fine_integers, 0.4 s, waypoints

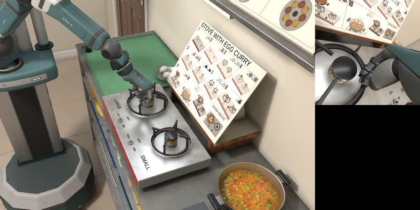R 507 480 126, -2 1 -100, 72 69 -1, 0, tips 15 38 124, 22 52 125, 4 53 125. Base. Camera 1420 163 887, -72 30 -63, 38 93 0
50665,47957,12569,-12211,-28692,-28,0,1466,3817,12353,2165,5224,12529,405,5344,12520,0,0,0

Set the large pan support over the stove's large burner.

50576,47921,12380,-12202,-28675,-8,0,1456,3638,12362,2145,5268,12524,400,5396,12524,0,0,0
